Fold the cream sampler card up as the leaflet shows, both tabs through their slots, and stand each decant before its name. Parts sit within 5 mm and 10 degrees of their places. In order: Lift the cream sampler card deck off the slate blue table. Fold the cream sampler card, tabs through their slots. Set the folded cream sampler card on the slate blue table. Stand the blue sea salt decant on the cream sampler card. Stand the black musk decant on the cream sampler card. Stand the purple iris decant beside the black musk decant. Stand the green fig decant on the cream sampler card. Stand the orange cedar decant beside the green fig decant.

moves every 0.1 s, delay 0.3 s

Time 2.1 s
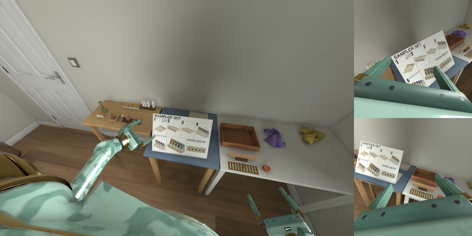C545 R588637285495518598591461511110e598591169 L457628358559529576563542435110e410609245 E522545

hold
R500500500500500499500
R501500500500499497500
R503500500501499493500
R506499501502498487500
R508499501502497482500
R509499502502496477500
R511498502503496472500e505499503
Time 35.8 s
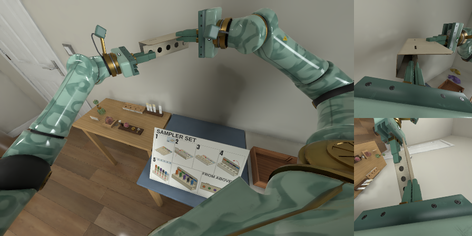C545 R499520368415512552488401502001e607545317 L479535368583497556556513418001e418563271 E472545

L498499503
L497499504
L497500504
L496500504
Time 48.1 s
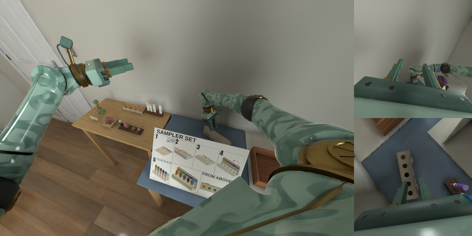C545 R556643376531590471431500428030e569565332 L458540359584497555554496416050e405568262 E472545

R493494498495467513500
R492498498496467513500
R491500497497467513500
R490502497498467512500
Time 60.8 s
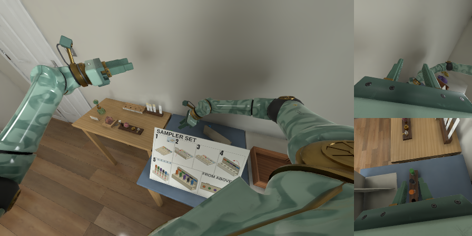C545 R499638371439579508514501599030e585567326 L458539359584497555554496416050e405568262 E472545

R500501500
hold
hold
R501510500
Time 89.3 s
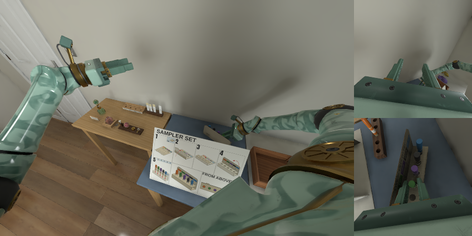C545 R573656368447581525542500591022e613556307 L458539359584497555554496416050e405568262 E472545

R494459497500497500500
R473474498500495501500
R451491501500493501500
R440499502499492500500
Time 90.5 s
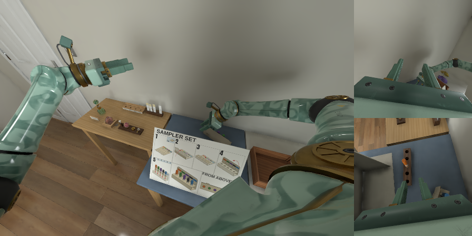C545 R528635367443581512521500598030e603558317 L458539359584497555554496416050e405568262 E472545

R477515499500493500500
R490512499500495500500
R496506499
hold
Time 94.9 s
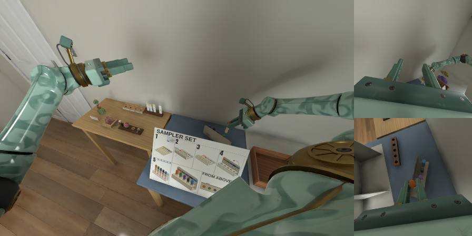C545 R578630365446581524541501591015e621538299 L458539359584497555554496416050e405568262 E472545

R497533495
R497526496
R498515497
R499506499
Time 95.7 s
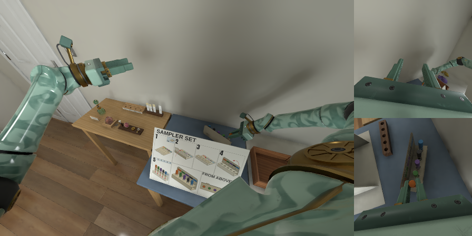C545 R579648362447581525542500591015e618547303 L458539359584497555554496416050e405568262 E472545

R500501500
R499503500
R498504499
R499505499
R499505499
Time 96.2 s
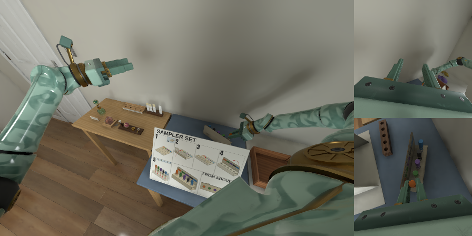C545 R579648362447581525542500591015e618548303 L458539359584497555554496416050e405568262 E472545

R500505499
R500505500
R500505500
R500505500
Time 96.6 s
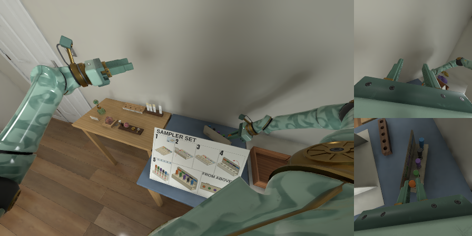C545 R578651362447581525542500591015e617549304 L458539359584497555554496416050e405568262 E472545

R500505500
R500505499
R500505499
R500505499
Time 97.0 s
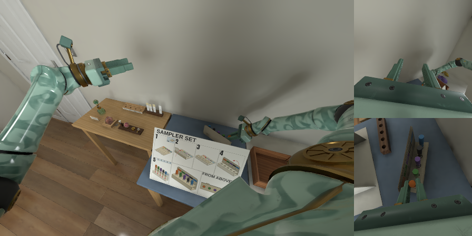C545 R578653362447581525542500591015e616551305 L458539359584497555554496416050e405568262 E472545

R500505500
R500504500
R500504499
R500505499
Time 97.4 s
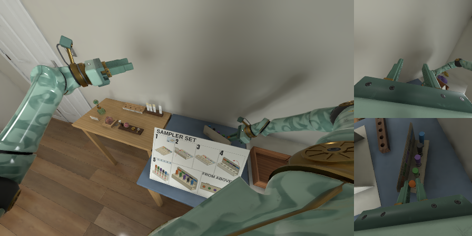C545 R578656362447581525542500591015e615553305 L458539359584497555554496416050e405568262 E472545

R500505500e496503505
R500505500
R500505500
R500499500
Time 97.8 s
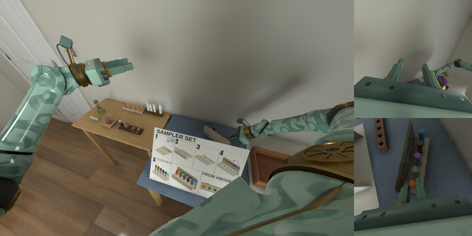C545 R578658362447581525542500591015e614555307 L458539359584497555554496416050e405568262 E472545

R500499499
hold
hold
hold
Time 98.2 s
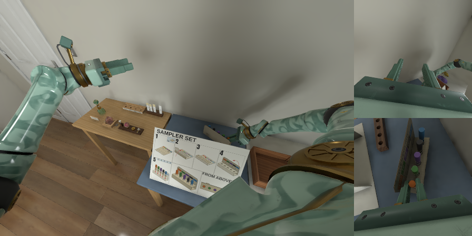C545 R578658362447581525542500591015e614555307 L458540359584497555554496416050e405568262 E472545

hold
R500500500500500500510
R500500500500500501507
R500498499
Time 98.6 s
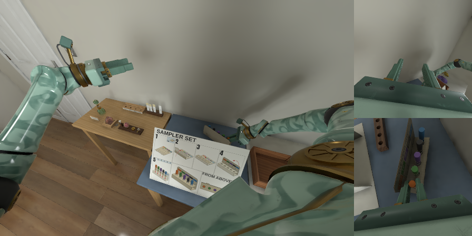C545 R578658362447581525542500591015e614555307 L458539359584497555554496416050e405568262 E472545

R502491498
R504482498
R507474497
R508469497
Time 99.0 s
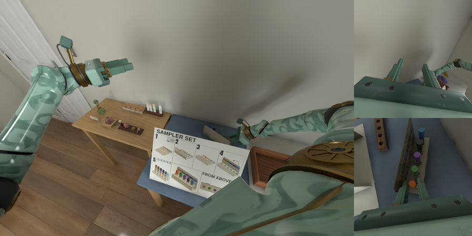C545 R579656362447581525543500591022e615554306 L458540359584497555554496416050e405568262 E472545

R510462497500500500500
R512457496500500500538
R514456495
R515458494
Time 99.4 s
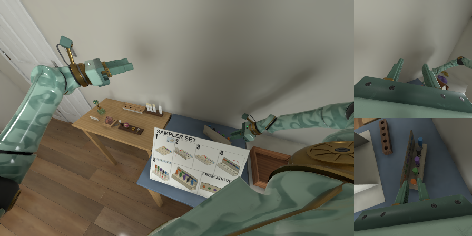C545 R582643361447581525543500590022e620543301 L458540359584497555554496416050e405568262 E472545

R513467494
R509477495
R505486497
R503493499
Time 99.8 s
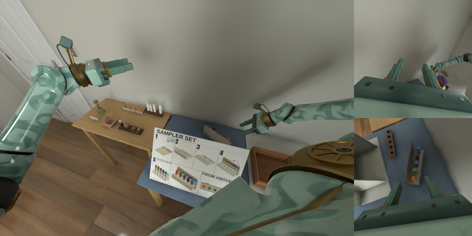C545 R589625358447581526543499590060e624532292 L458539359584497555554496416050e405568262 E472545

hold
hold
hold
hold
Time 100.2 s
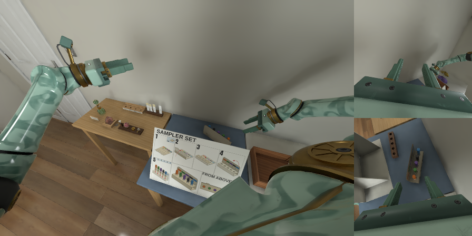C545 R590622358447581525543500590060e625529290 L458540359584497555554496416050e405568262 E472545

hold
hold
hold
hold
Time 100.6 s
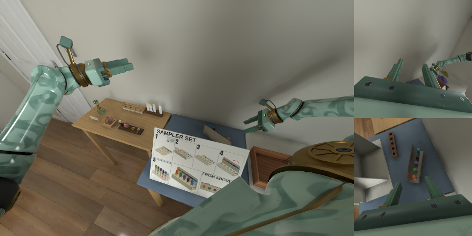C545 R590622358447581525543500591060e625529290 L458540359584497555554496416050e405568262 E472545

hold
hold
hold
hold
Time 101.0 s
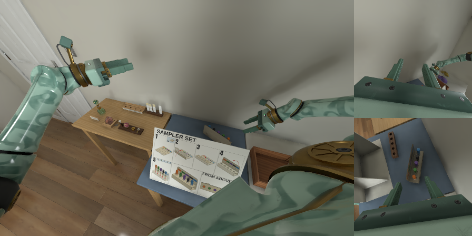C545 R590622358447581525543500591060e625529290 L458539359584497555554496416050e405568262 E472545

done
